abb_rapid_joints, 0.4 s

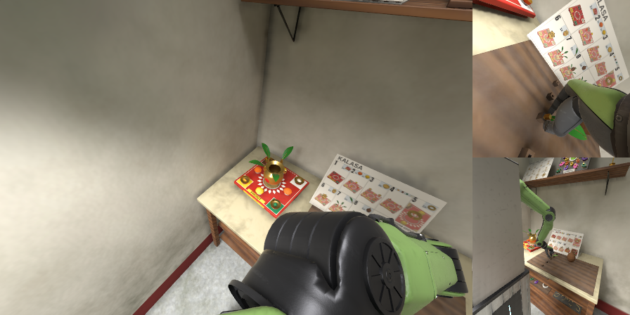R joints -51 39 80 -57 108, -46 -537 807, -37 2 -93, -2 -100 -2, 8, tips 15 30 124, 15 62 126, 6 44 74, -10 41 66. Torso joints 892. Base. Head -50 45. Camera 102 -63 1650, 46 -54 -71, -77 -64 0
MoveAbsJ [-50.6,39.4,79.8,-56.9,108.4], vmax, fine, tool0;
g_MoveTo 7.5;
Set_thumb [14.8,30.5,124.1];
Set_index [15.3,62.0,125.8];
Set_middle [6.4,44.0,74.0];
Set_ring [-9.8,40.6,65.6];
Set_torso [892.4];
Set_base [0.0,0.0,0.0];
Set_head [-50.0,44.9];

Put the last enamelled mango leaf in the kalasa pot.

MoveAbsJ [-50.2,39.2,79.4,-57.0,108.4], vmax, fine, tool0;
g_MoveTo 0.6;
Set_thumb [14.9,36.4,124.2];
Set_index [15.7,58.8,124.7];
Set_middle [6.3,43.9,73.8];
Set_ring [-9.8,40.6,64.9];
